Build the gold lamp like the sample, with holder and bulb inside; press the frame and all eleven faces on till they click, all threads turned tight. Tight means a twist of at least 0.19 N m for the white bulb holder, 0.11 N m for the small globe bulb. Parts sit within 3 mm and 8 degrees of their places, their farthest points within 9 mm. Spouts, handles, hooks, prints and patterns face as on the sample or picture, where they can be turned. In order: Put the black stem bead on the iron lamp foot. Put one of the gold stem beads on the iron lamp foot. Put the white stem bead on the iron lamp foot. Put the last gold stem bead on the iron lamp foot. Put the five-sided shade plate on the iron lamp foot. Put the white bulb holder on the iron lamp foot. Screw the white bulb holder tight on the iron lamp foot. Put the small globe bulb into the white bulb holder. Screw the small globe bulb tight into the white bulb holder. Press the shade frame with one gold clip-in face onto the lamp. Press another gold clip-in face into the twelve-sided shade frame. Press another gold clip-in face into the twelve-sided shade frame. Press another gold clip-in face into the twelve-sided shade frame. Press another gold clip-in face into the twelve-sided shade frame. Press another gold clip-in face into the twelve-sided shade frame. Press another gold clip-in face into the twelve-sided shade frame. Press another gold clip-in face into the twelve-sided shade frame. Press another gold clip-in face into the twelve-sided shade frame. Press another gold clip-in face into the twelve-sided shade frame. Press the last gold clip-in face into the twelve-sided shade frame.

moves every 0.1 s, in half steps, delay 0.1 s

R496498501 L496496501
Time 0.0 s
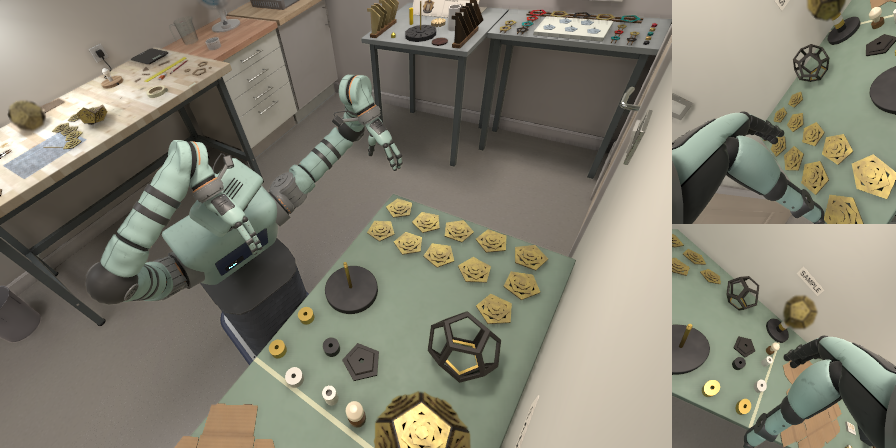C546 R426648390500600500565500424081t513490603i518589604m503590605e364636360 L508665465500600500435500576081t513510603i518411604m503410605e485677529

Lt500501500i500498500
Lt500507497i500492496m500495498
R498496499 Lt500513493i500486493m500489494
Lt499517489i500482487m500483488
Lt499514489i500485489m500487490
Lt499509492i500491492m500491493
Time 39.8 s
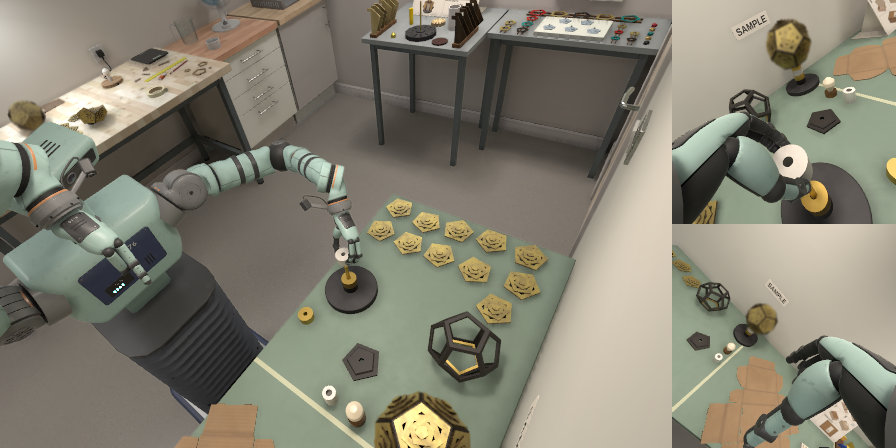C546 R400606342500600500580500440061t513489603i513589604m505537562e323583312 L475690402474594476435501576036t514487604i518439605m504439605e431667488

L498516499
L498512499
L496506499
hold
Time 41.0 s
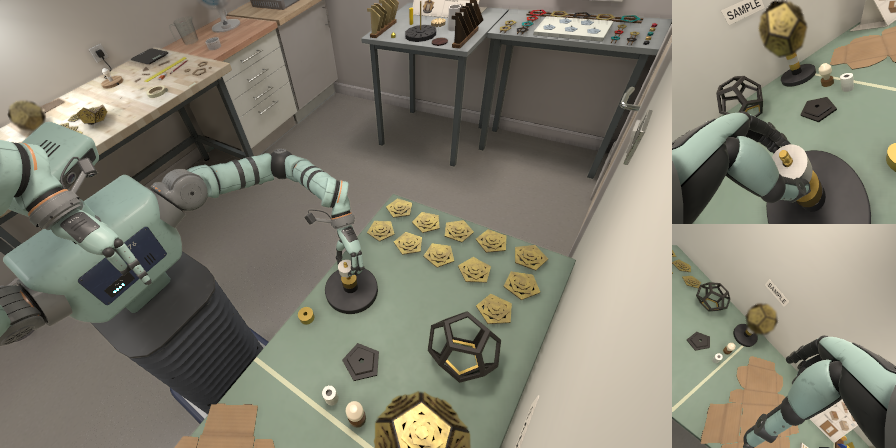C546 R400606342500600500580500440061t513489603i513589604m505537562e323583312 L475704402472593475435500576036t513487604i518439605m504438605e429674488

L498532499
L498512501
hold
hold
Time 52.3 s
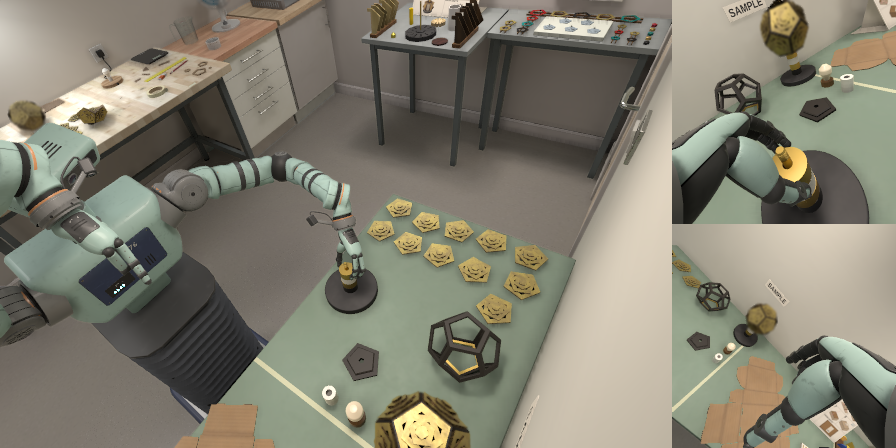C546 R400606342500600500580500440061t513489603i513589604m505537562e323583312 L475704401470592473434501575046t512491605i518433605m503432605e428676488

L506440508t501510500i500489500m500489500
L486462477503500497500t500515500i500484500m500484500e512486487
L465496442506498493500t500517498i499486499m500483499e517508472
L465520413509496490500t500514497i500487497m500486498e528520448
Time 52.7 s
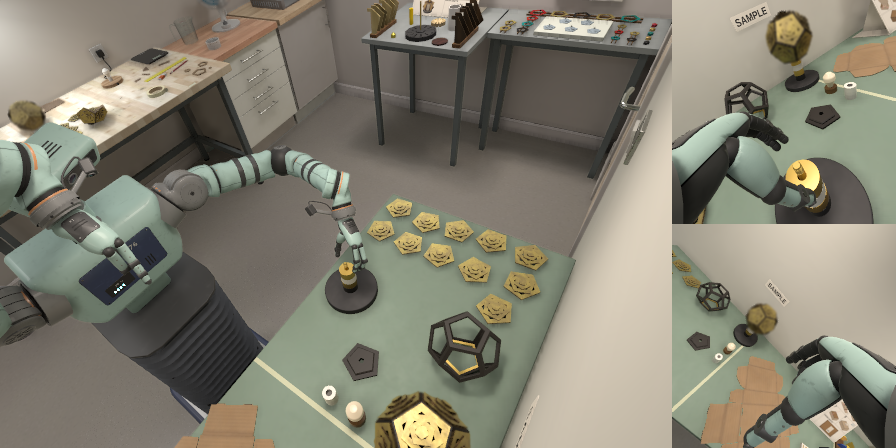C546 R400606342500600500580500440061t513489603i513589604m505537562e323583312 L476695401472593475434500575066t513500605i518421606m503421605e430671487

L478532396512496487500e535532423
L495534390514496481500
L505534389514494479500i500498499
L513532389514494481500
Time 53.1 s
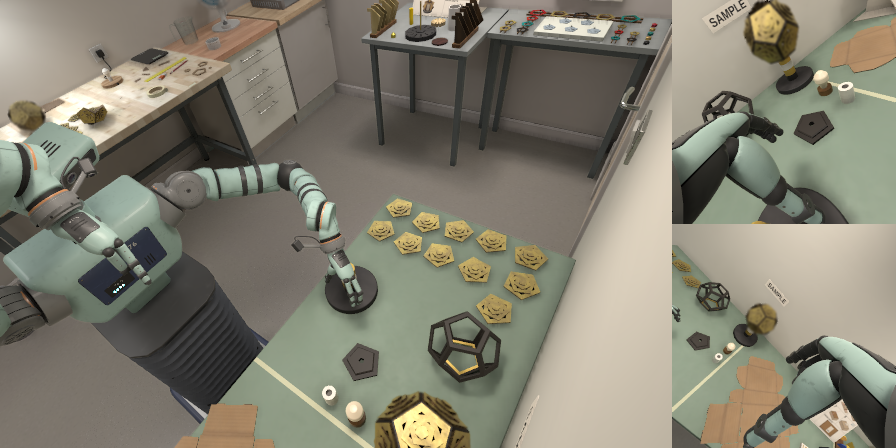C546 R400606342500600500580500440061t513489603i513589604m505537562e323583312 L472702380482597483432500573081t513513602i518409603m503408604e437676471

L521532392513494483500
L526536397511496484500
L526538410508496488500
L517532440504498493500
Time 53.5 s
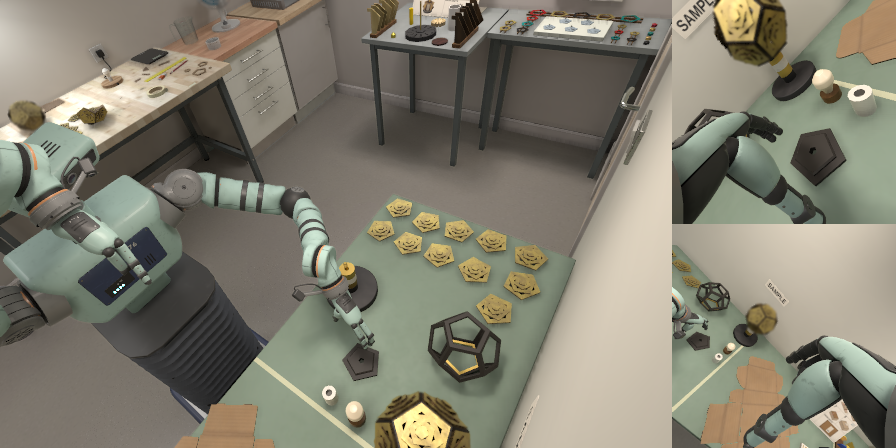C546 R400606342500600500580500440061t513489603i513589604m505537562e323583313 L477711356494600493429501571081t512514602i518408602m503407603e441681445

L508522471502500494500
L502510492
hold
L498498501500500500500
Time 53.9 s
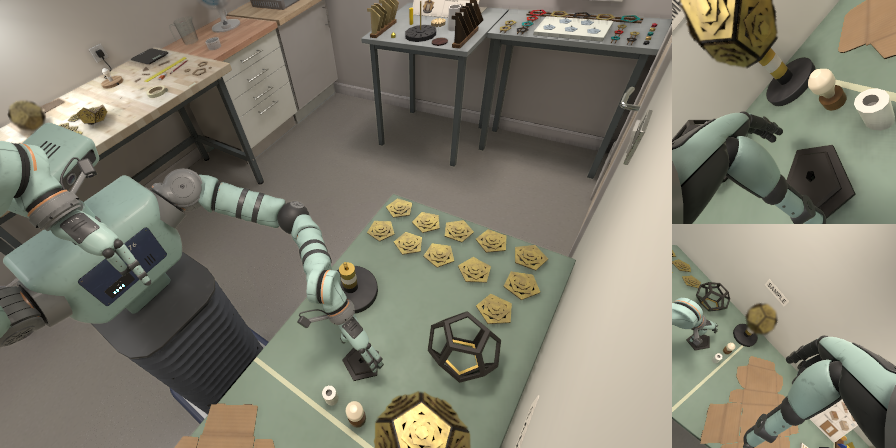C546 R400606342500600500580500440061t513489603i513589604m505537562e323583312 L480716347498600495429502570081t513514602i518408602m503407603e440682436

hold
L498498499
L498508499
L498520501
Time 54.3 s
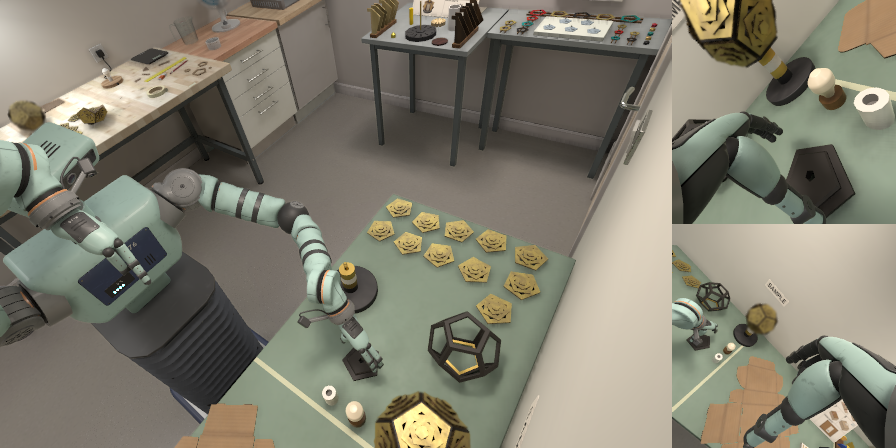C546 R400606342500600500580500440061t513489603i513589604m505537562e323583312 L480717347498600495429502570081t513514602i518408602m503407603e440683436

L498532499500498500500
L496542499
L496542499
L496532499500500500500
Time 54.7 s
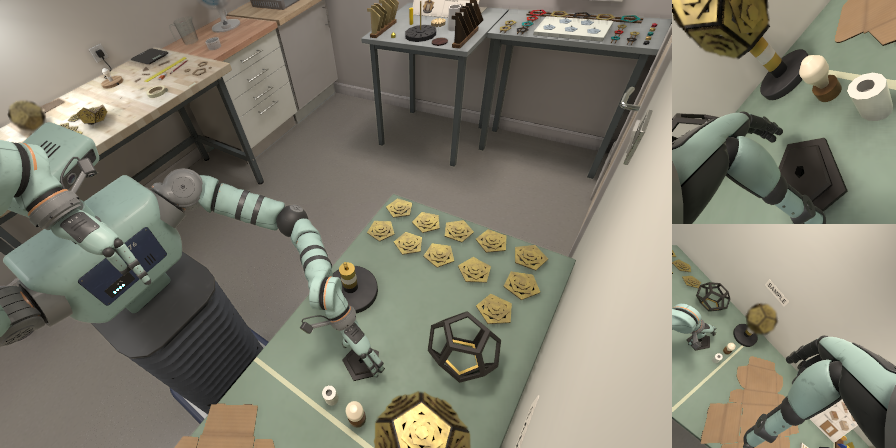C546 R400606342500600500580500440061t513489603i513589604m505537562e323583312 L480724347497600495428501570081t513514602i518408602m503407603e439686435

L498520499
L498512499
L498510501
Lt500493502i500503502m501503502
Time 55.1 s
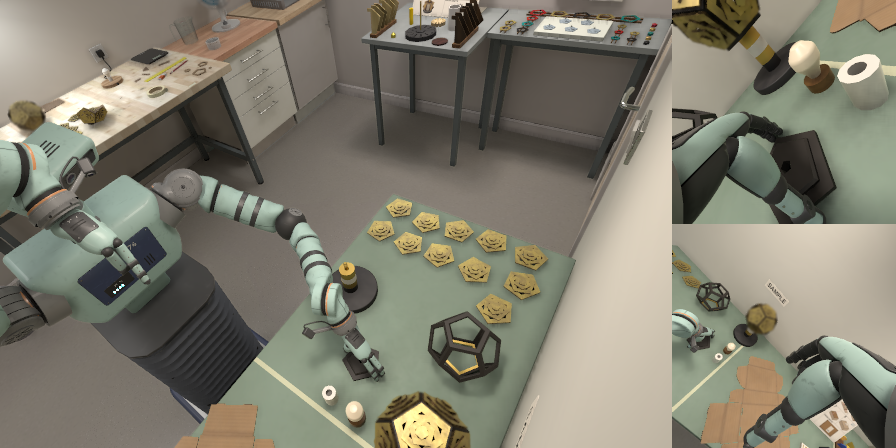C546 R399606342500600500580500440061t513489603i513589604m505537562e323583312 L480729347498600495428502570081t512514602i518408602m503407603e437688435

hold
Lt500494502i500504502
Li500505502m500504502
Li500504501
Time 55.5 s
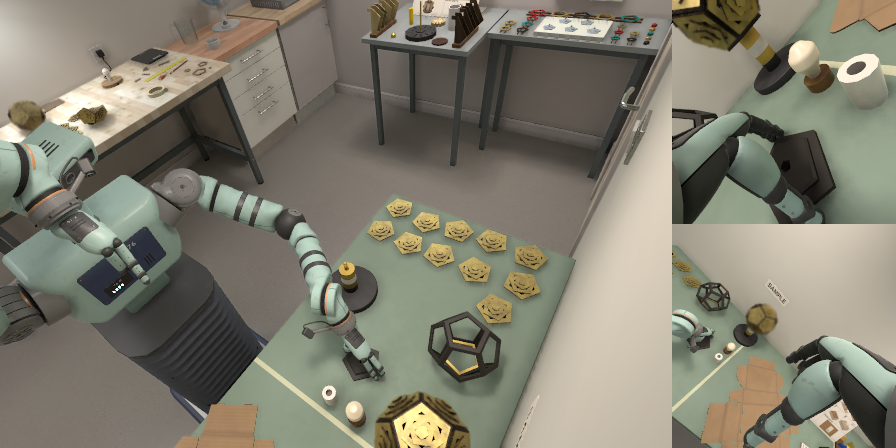C546 R399606342500600500580500440061t513489603i513589604m505537562e323583312 L480729347499600495428503570081t512513602i518411604m503407603e437688435

Li500504501
Lt500499500i500505500
Li500506500
Li500506500m501504502
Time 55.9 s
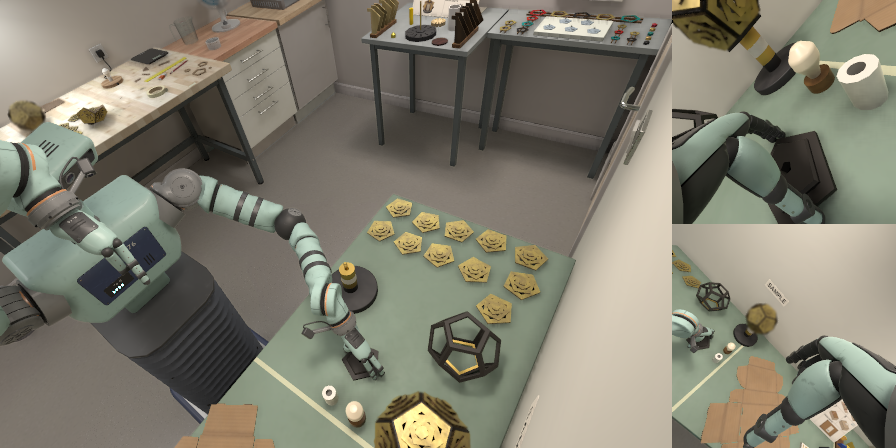C546 R399606342500600500580500440061t513489603i513589604m505537562e323583312 L480729347499600495428503570081t512513602i518415605m503408604e437688435

Li500501500m501499500
Lt500488504i500506502m501503501
Lt501477505i499513502m500507501
Lt501469504i499520501m500510501
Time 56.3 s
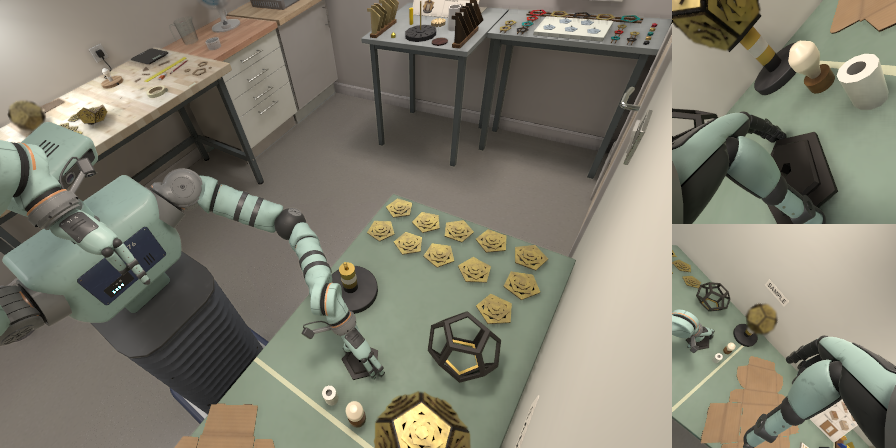C546 R399606342500600500580500440061t513489603i513589604m505537562e323583312 L480729347499600494428503570081t512513602i518418605m503408603e437688435

Lm500510502
Lt501471504i499522500m500512503
Lt501470504i499523500
hold
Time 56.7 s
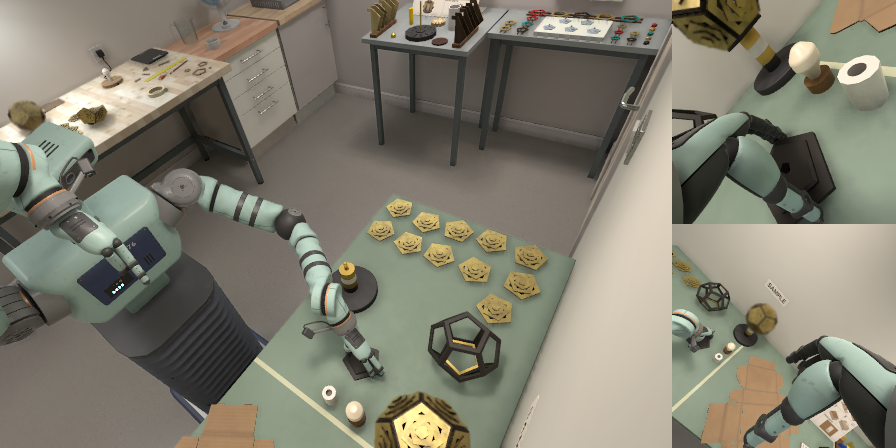C546 R399606342500600500580500440061t513489603i513589604m505537562e323583312 L480729347498600495428503570081t512510603i518419606m503411604e437688434

hold
Lt501476504i499517500m501508502
Lt501480504i499515501m501507502
Lt501483504i499513501m501506502
Lt501485503i499512500m501505501
Lt501487503i499511500
Lt500488503m501504501
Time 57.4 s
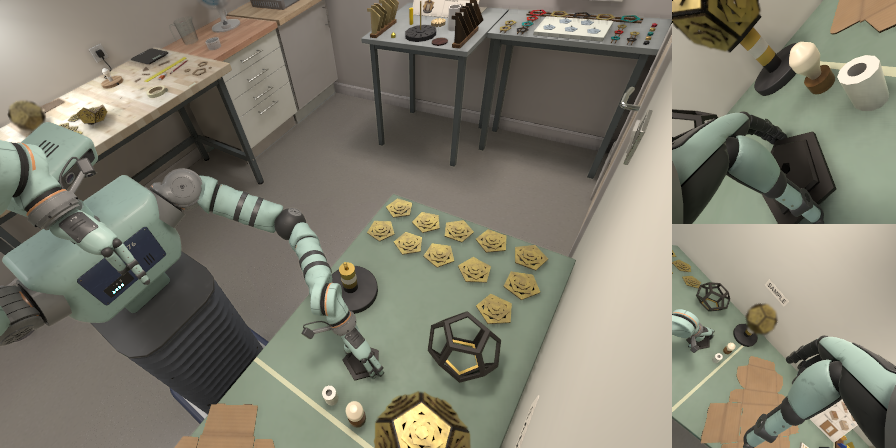C546 R399606342500600500580500440061t513489603i513589604m505537562e323583312 L480729347499600495428503570081t512510603i518419605m503411604e437688434

Lt500489503i499509501
L497508503
L497504503m500503502
L497490503t500490503
L498472508
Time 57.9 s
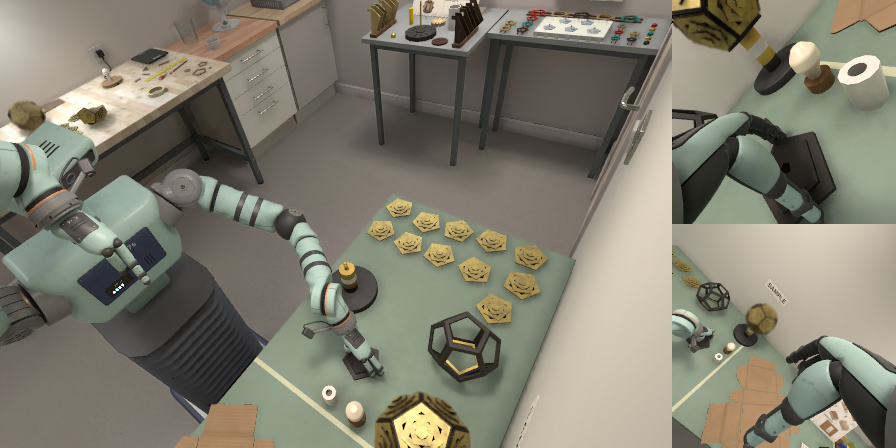C546 R400606342500600500580500440061t513489603i513589604m505537562e323583312 L480728347498600495428502570081t512510603i518419605m503410605e437688435

L499442531499502502500
L500418556500504500500
L499414575500508500500m501502500
L501416584500512500500
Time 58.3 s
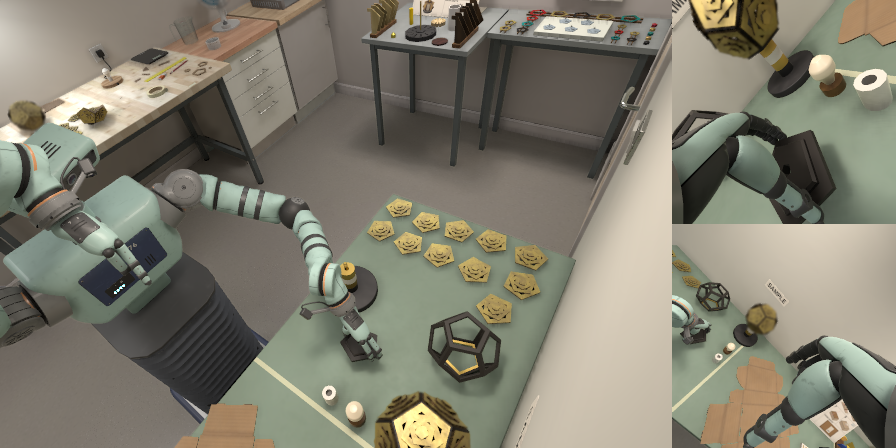C546 R400606342500600500580500440061t513489603i513589604m505537562e323583313 L481716355498600495430502571081t512511603i518419605m503411606e440684442

L502422586500518500500
L502426586501520502500
L503428588502522501500
L501430588500524500500
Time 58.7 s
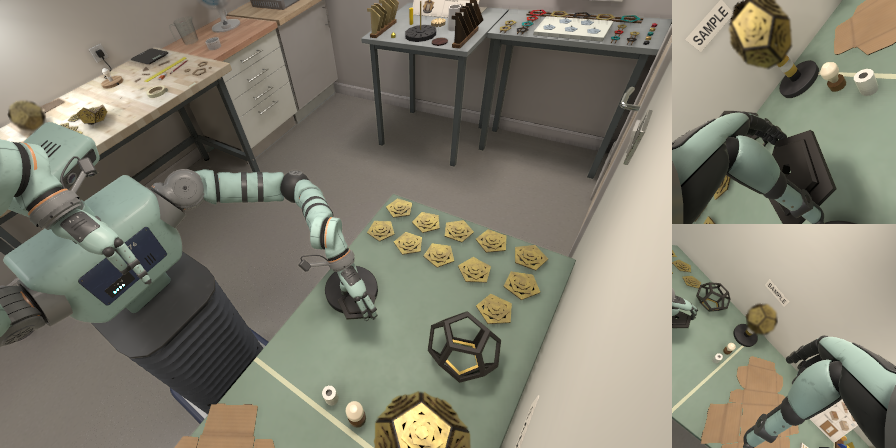C546 R400606342500600500580500440061t513489603i513589604m505537562e323583312 L482700374497600495440502580081t512511603i518419605m503411605e442675459

L501430590500522500500
L502432592500518500500
L502442592500514500500
L501456584500510500500e477472552
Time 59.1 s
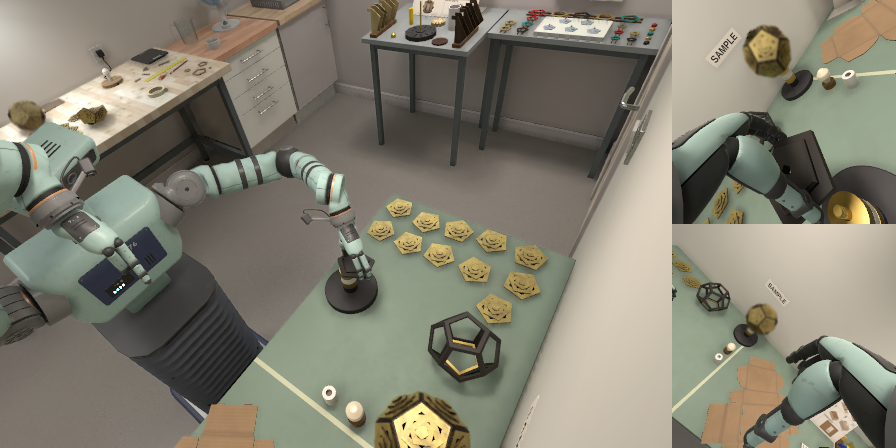C546 R400606342500600500580500440061t513489603i513589604m505537562e323583312 L483686395497600495453503588081t512511603i518419605m503411605e438664476

L499478554
L498498522502502501500t501491503
hold
L498498499
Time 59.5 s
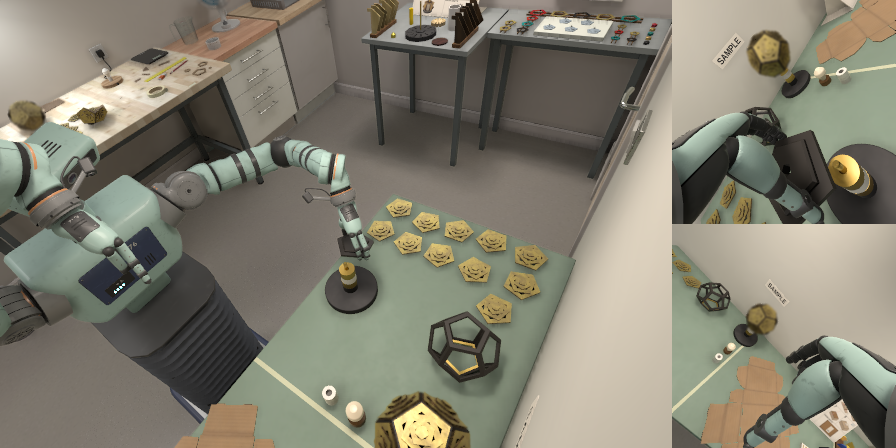C546 R400606342500600500580500440061t513489603i513589604m505537562e323583312 L483683404497600495456503590081t512511603i518419605m503411605e434660484

hold
hold
hold
hold
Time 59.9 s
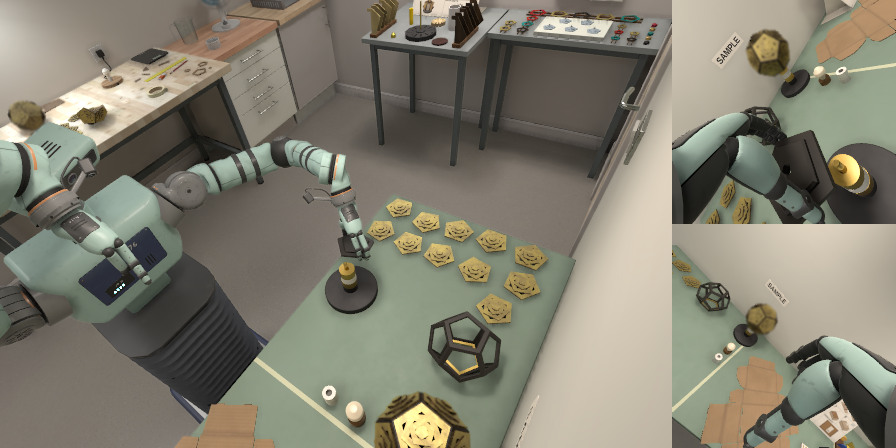C546 R400606342500600500580500440061t513489603i513589604m505537562e323583312 L483683404497600496456503590081t513511603i518419605m503412605e434660484

L490502497501500498500
L483506493503500497500
L476512489507500492500
L468518487508500488500
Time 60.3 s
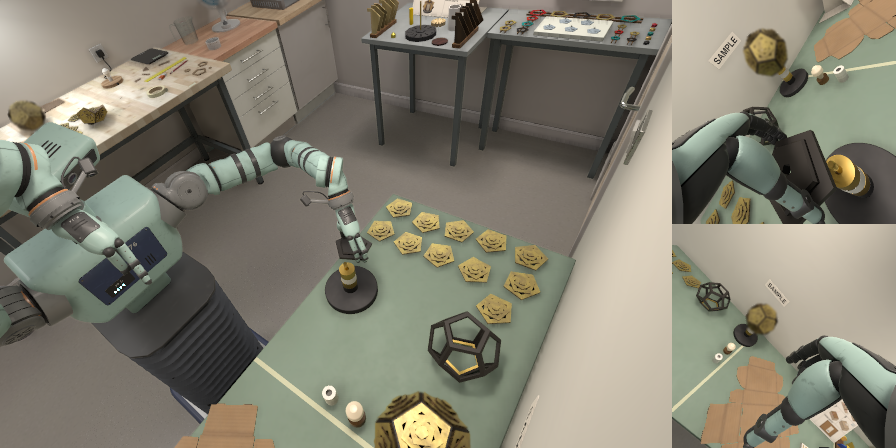C546 R400606342500600500580500440061t513489603i513589604m505537562e323583312 L481684403499600497456502590081t513511603i518419605m503412605e434661485

L465522486508500488500
L468524487507502490500
L478524489504502493500
L487524494
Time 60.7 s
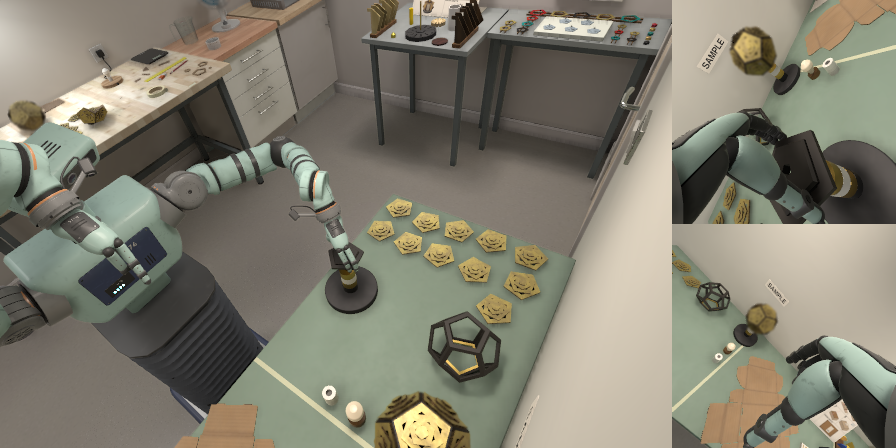C546 R400606342500600500580500440061t513489603i513589604m505537562e323583312 L475690401508600503456501590081t513511603i518419605m503412605e433661486

L492522498
L496516499
L498510499
L498506501
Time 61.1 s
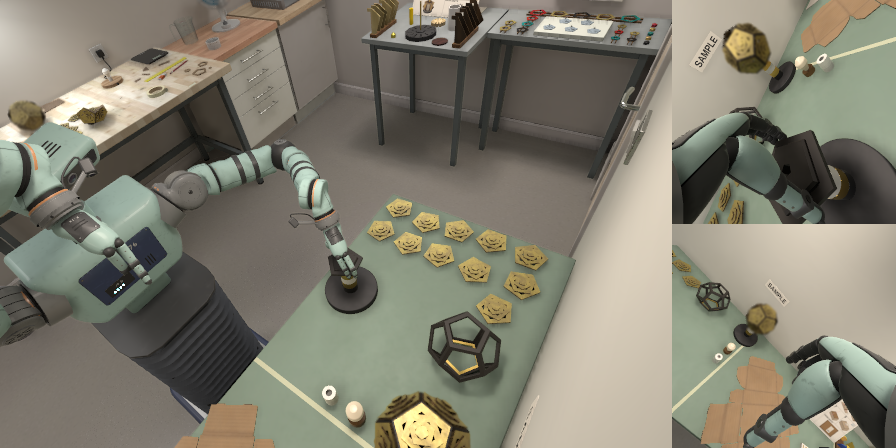C546 R400606342500600500580500440061t513489603i513589604m505537562e323583312 L474695400508600503457501590081t513511603i518419605m503412605e433664486

L496500501501500498500
L496496499
hold
hold
L496506501
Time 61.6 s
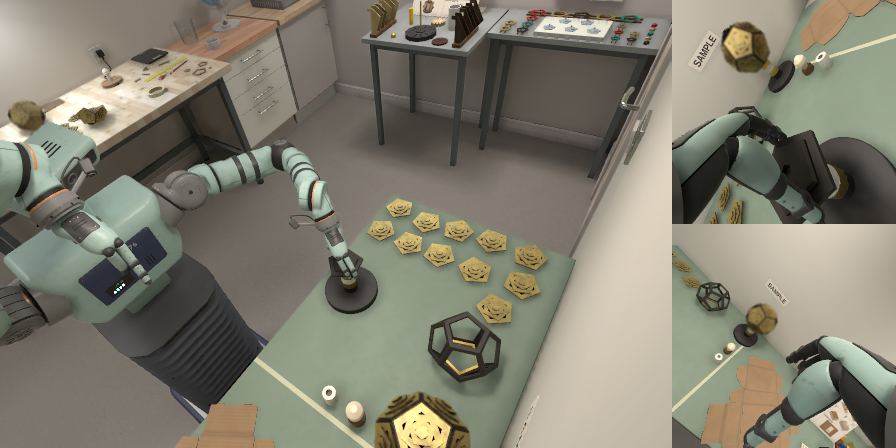C546 R400606342500600500580500440061t513489603i513589604m505537562e323583312 L474696400509600503457501590081t513511603i518419605m503411605e432665486

L496516501
L496516499
L496514499
L498510501
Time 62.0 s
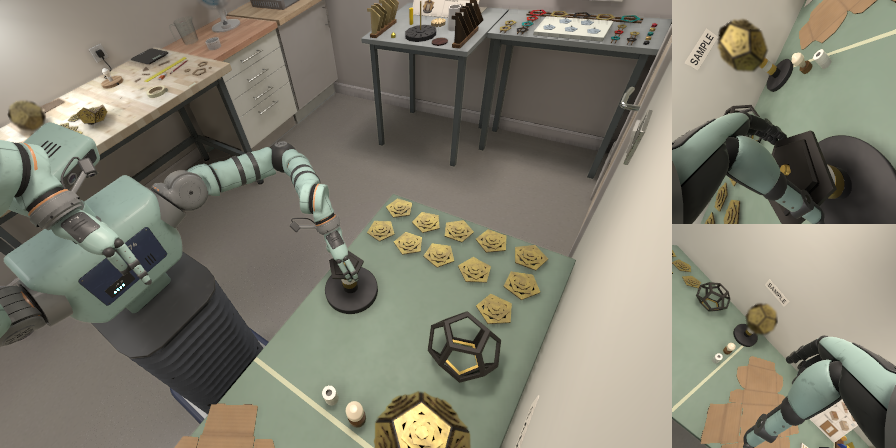C546 R400606342500600500580500440061t513489603i513589604m505537562e323583312 L474699400509600503457501590081t512511603i518419605m503411605e432667486

L498504501
hold
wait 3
L496494499t500495502i500504501m500501500
L496492499t500499500i500500501m500500501
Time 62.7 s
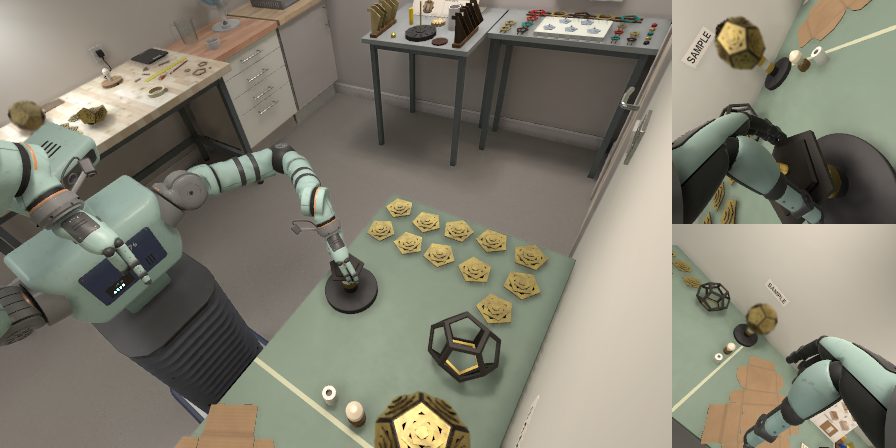C546 R400606342500600500580500440061t513489603i513589604m505537562e323583312 L474701400509600503457501590081t512511603i518419605m503411605e432668486

Lt500501500i500499500m500499500
Lt500502499i500499499m500498499
L498494501t500503499i500498500m500497499
L498494501t500504498i500497500m500497498
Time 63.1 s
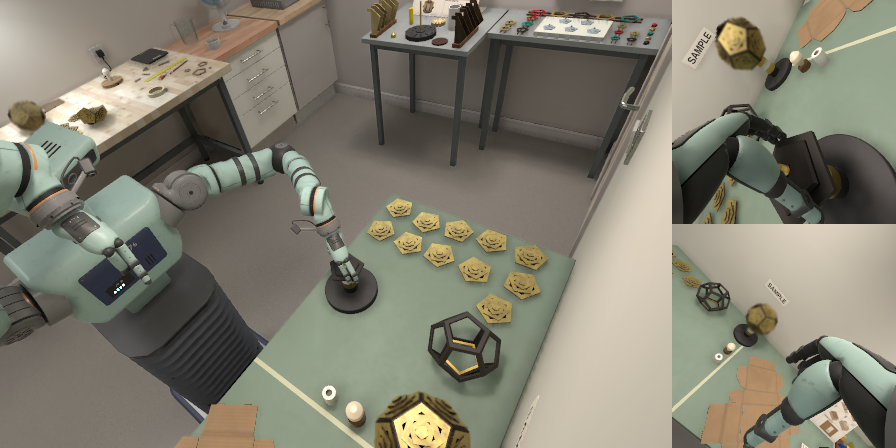C546 R400606342500600500580500440061t513489603i513589604m505537562e323583312 L474701400509600503457501590081t512512602i518418605m503410605e432668486

L498490501t500505498i500492499m500496498
L496482499t500496502i499505501m501504501
L495464490t500486504i499512501m501510502
L492454477t500483504i500510501m500512502
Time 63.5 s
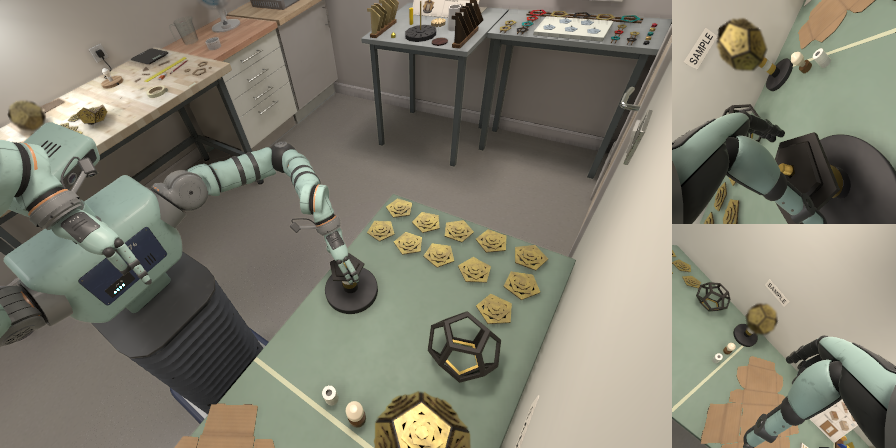C546 R400606342500600500580500440061t513489603i513589604m505537562e323583312 L474699400509600503456501590081t512516601i518413605m503407604e432666486

L487466444499502502500t500485502i500509500m500511501
L482486411499504502500i500507500m500512500e537528421
L478500396499506502500t501493500i500502500m500511500e536538404
L477508391499510504500i500502500m500504500
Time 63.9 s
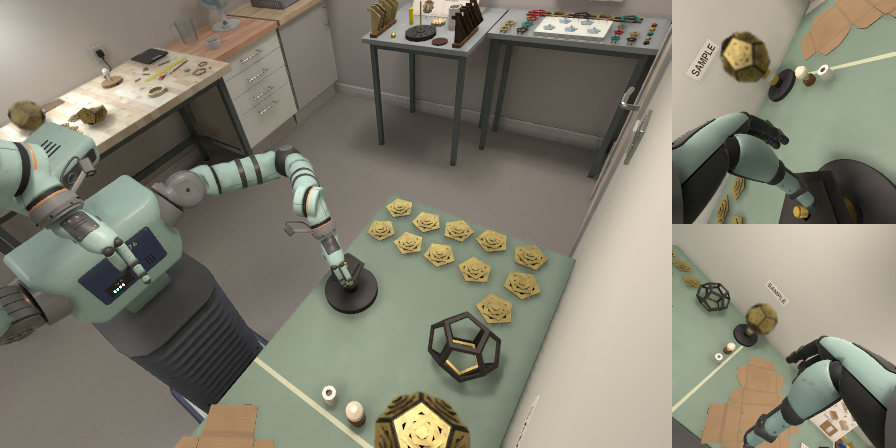C546 R400606342500600500580500440061t513489603i513589604m505537562e323583312 L472693388508600503458500591061t512498606i518427606m504422606e438667476

L477514393497514503500t500498498i500502500m500504500
L477516393497514503500t500501499i500502499
L476520395497516503500t500497500i500502500
L478522396496516505500
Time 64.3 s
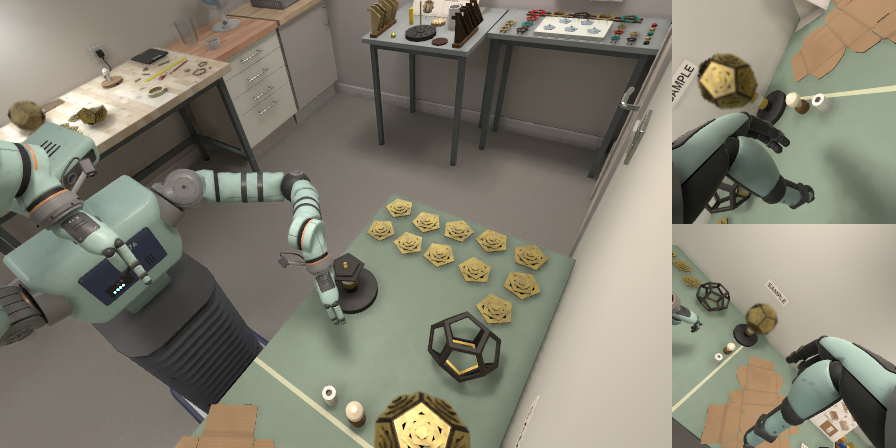C546 R400606342500600500580500440061t513489603i513589604m505537562e323583312 L467696364505600502466500594052t513494605i518430606m504429606e443673454

L478526396496516505500t500492500i500503500m500503499
L478530396497514503500t500501500i500500499m500501500
L480534403498510501500t500497500i500503500m500502500
L481538415498506501500t500501500i500499500m500499500
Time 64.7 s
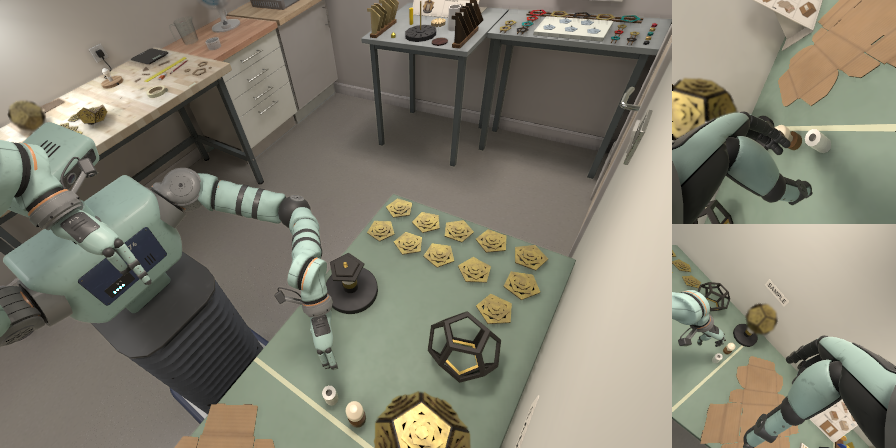C546 R400606342500600500580500440061t513489603i513589604m505537562e323583313 L463703341501600501478500598045t513489605i518432605m504431605e442677432

L487532446498504501500
L494522477498502499500
L499510496
hold
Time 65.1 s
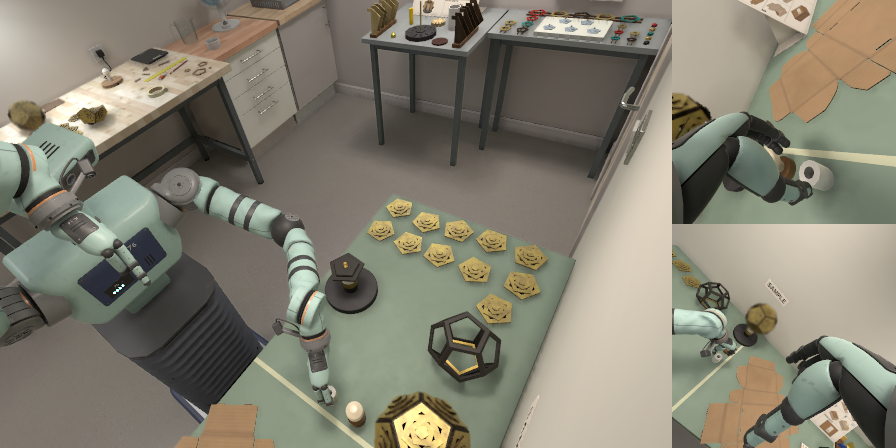C546 R400606342500600500580500440061t513489603i513589604m505537562e323583312 L460710328500600500482500598046t513490605i518431605m504431605e438679420

hold
hold
L498506501
L498518499
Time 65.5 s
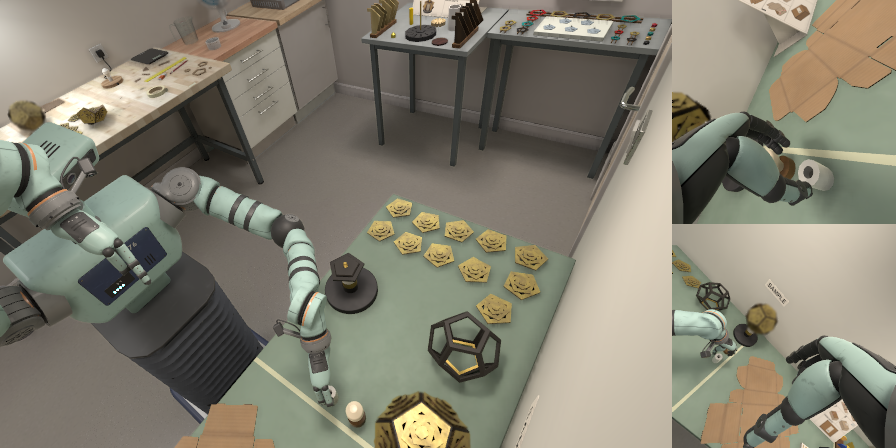C546 R400606342500600500580500440061t513489603i513589604m505537562e323583312 L460710328500600500481500598047t513490605i518431605m504431605e438679420

L498530499
L498536499
L498536499
L498532501
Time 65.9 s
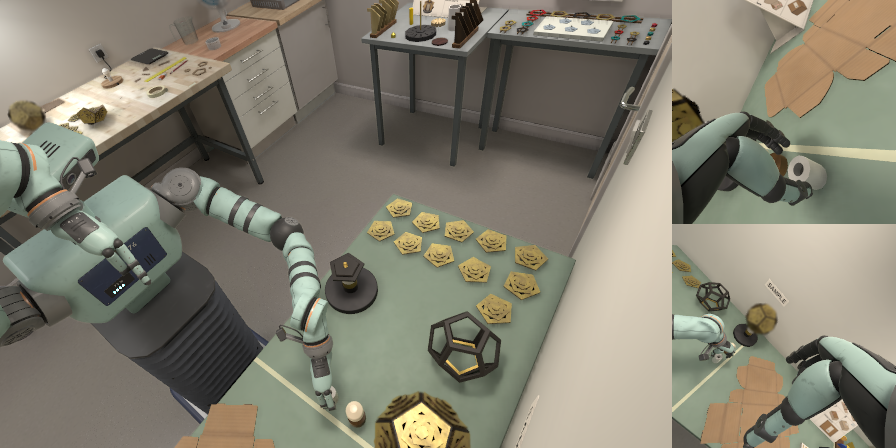C546 R400606342500600500580500440061t513489603i513589604m505537562e323583312 L461717327500600500481500598047t513490605i518431605m504430605e437682420

L498522501
L498512501
L498504501
hold
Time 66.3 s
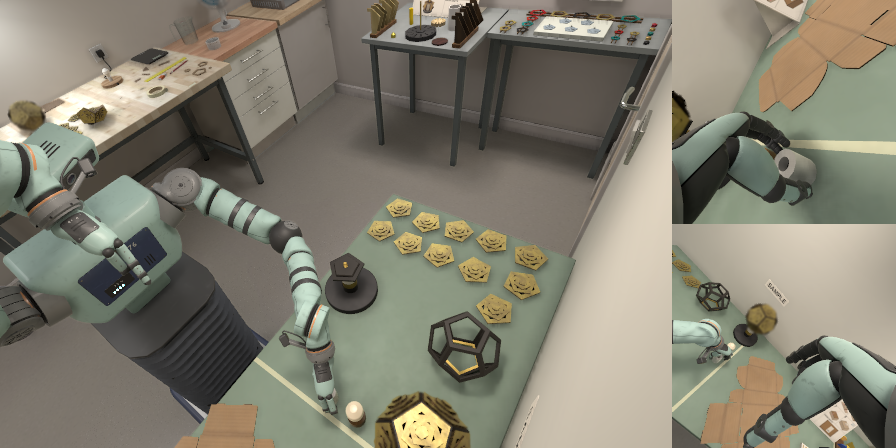C546 R400606342500600500580500440061t513489603i513589604m505537562e323583312 L460723327500600500481500598047t513490605i518431605m504430605e436685420

hold
Lt500495500i500505500m500505500
hold
Li500505500m500505500
Lt500496500i500505500m500505500
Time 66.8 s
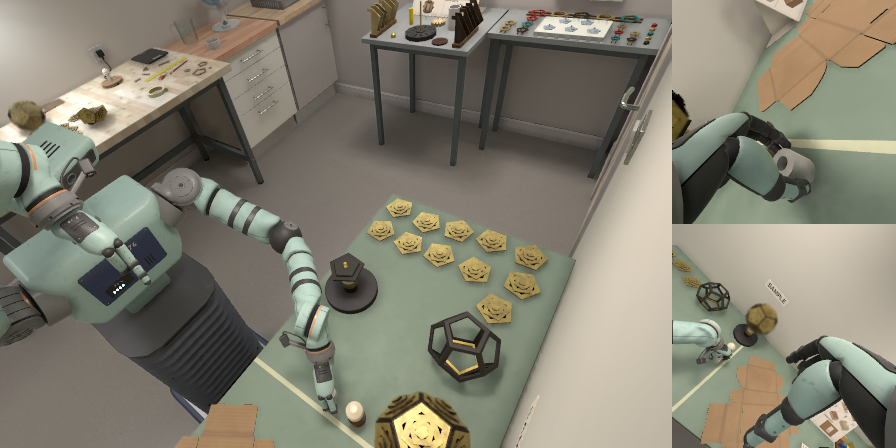C546 R400606342500600500580500440061t513489603i513589604m505537562e323583312 L460723327500600500481500598039t513487605i518435605m504435605e435685420

Lt500495500i500505500m500505500
Li500505500m500505500
Lt500495500i500505500m500505500
Lt500498500i500505500m500505500
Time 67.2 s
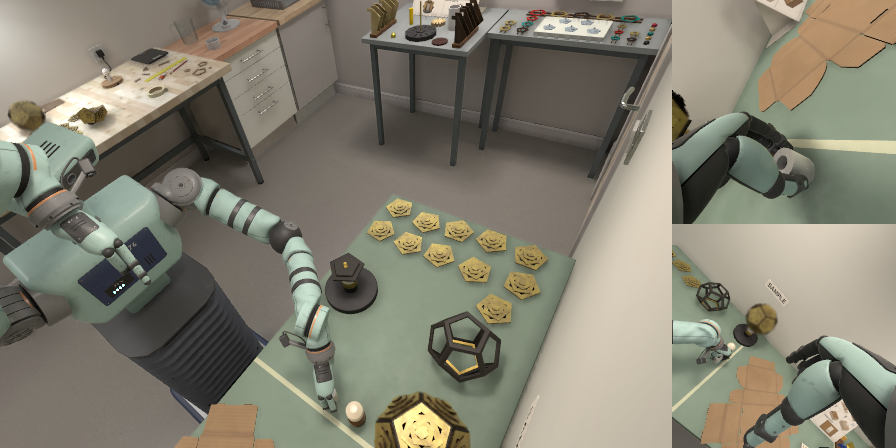C546 R400606342500600500580500440061t513489603i513589604m505537562e323583312 L460723327500600500481500598030t513483605i518441605m504440605e435685420

Li500501500m500501500
Lt500490498i500505499m500502499
Lt501483495i500508497m500503498
Lt501479494i500512497m500506498
Lt501484496i500510497m500506498
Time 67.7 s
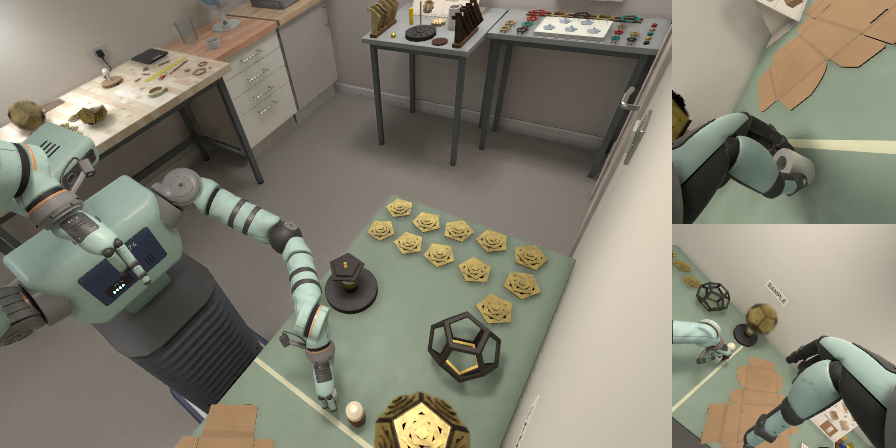C546 R400606342500600500580500440061t513489603i513589604m505537562e323583312 L460723327500600500481500598026t513480604i518443605m504441605e435685420

Lt501487497i499509498
hold
hold
R501502504t500505501i500496501 L498490501
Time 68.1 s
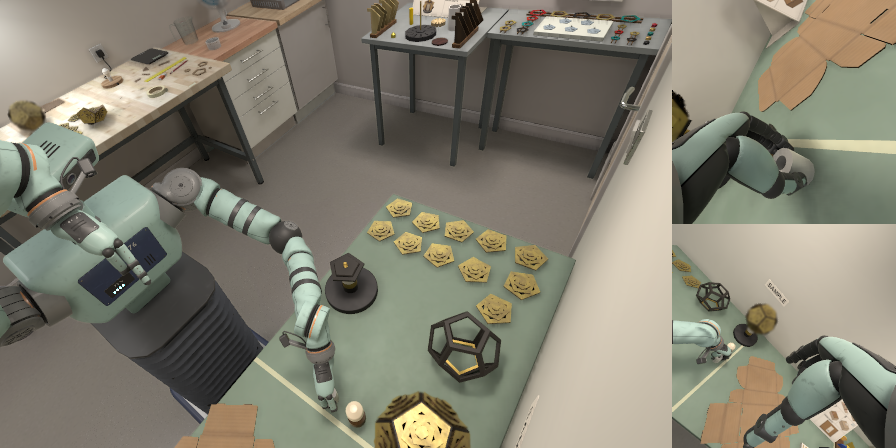C546 R400606342500600500580500440061t513489603i513589604m505537562e323583312 L460723327500600500481500598026t513480604i518443605m503441605e435685420

R504512507504498499500 L497482503500498500500
R516532517512492495500t500505501i500495501 L492462519500490500500
R528550527519486491500t500505499i500494499 L485444537500480500500
R533560530526482489500t500511502i500489502m500500499 L477448558500464500500t501486496i500510497
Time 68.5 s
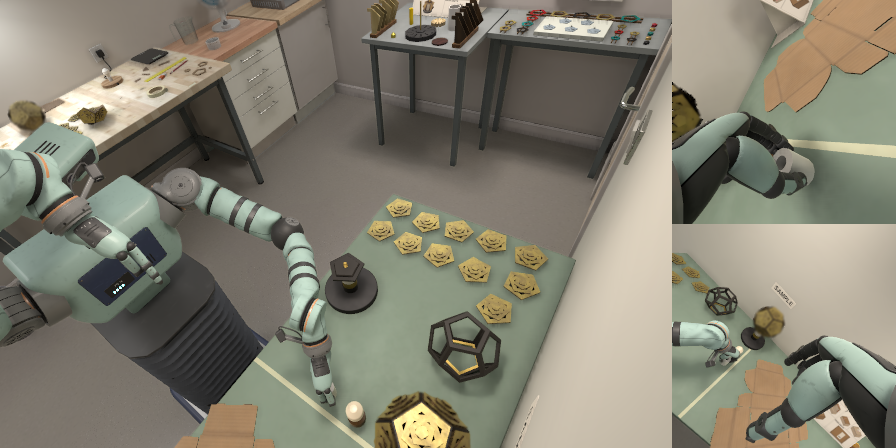C546 R403612345502600506583502444053t513495604i513583605m505537562e325585310 L459717330500600500476500597026t513480604i518443605m503441605e437684422

R533564530533478487500t500502500i500498499m501500500 L471460573502450501500t501484496i500511497m500507498e511506562
R532566532533478487500t500505500i500496500 L466470580502448501500t501482495i500512497m500508498
R530564532531480488500t500516500i500485500m500500498 L467474578500454500500t501481495
R524550526521486492500t500501499i499500500m499500500 L473480563500468500500
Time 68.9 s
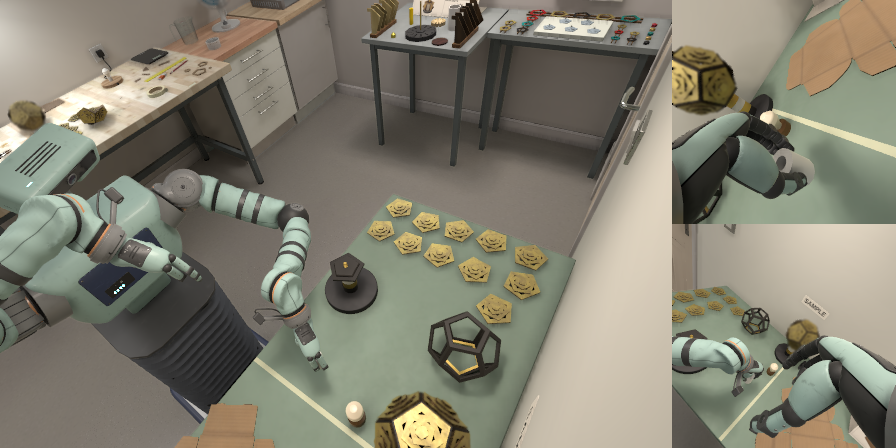C546 R411626353508595529591505458042t513502605i513576605m506537562e333598299 L453710346500600499444501583025t513480604i518443605m503441605e440684436

R516532517512494495500t499494498i500507498m500500501 L481486544502482501500i499512496
R508514509i500511498m500500501 L489492524
hold
hold
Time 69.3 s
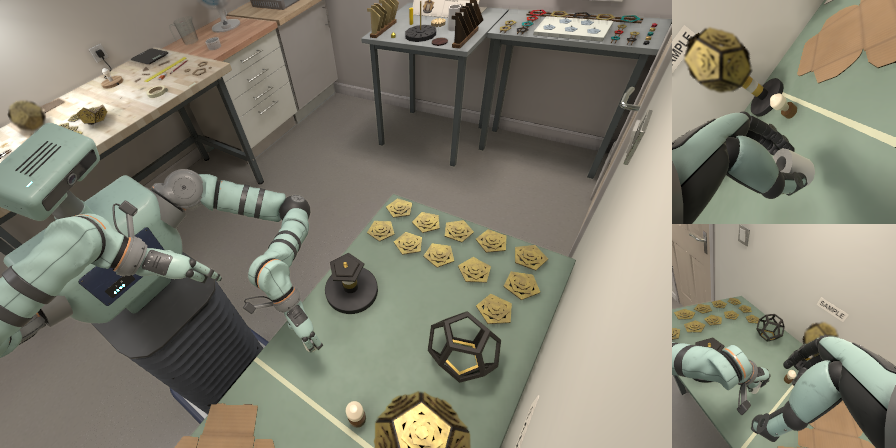C546 R415633356510592537593505463045t512500603i513579604m505537562e337605296 L450708354500600500434500576025t513480605i518444605m503441605e440684443

L498496499t501486497i499508498m501506498
hold
Rt501500500
R495496503 Li499508498
R493494502
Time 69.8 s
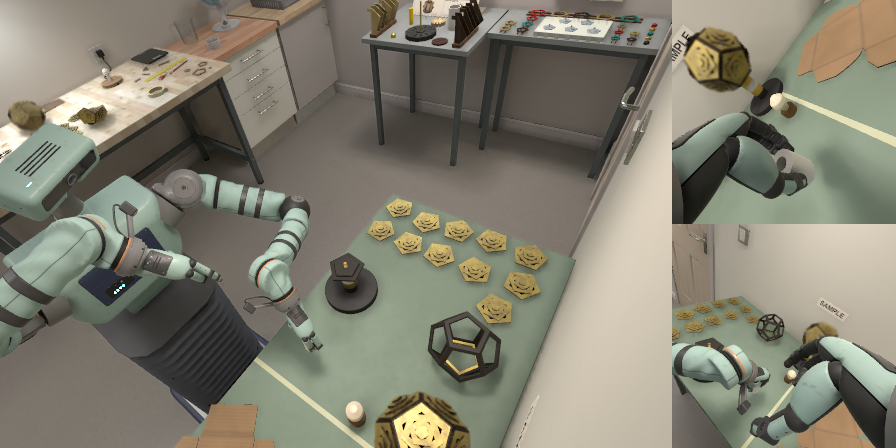C546 R415633356510592537593505463047t512499603i513580604m505537562e337605296 L450708354500600500435500576026t513481605i518444605m504441605e440683443

hold
hold
hold
B503503500
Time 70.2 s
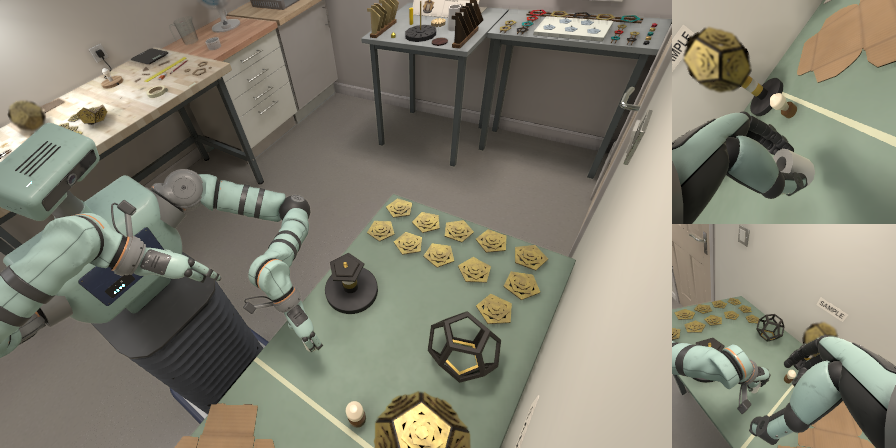C546 R414632356510592537593505463047t513499603i513580604m505537562e337605296 L450708354500600500435500576026t513481605i517443605m504441605e440683443

B512511500
B523522501
B531530502
B533532502
